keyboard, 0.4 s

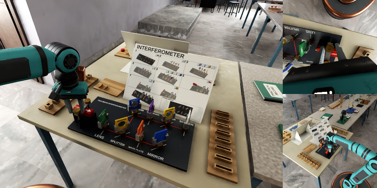R -242 457 484, 0 100 0, -100 0 -6, 35. Base. Camera 580, 2 61 79, 100 -3 0

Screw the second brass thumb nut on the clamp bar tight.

> s1 q48
